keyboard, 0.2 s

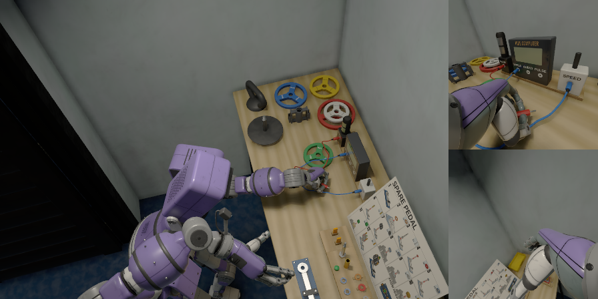R -4 1111 405, 69 62 38, 43 7 -90, 96, tips 15 -12 123, 21 106 124, 4 106 125, -13 107 122. L 207 1694 900, 39 90 -21, -46 -1 -89, 1, tips 18 -35 106, 20 -56 108, 7 -45 63, -10 -43 56. Base. Camera 2575, -11 83 55, 99 13 0

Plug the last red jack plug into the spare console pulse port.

L> d17 r2 w8 q8 x1
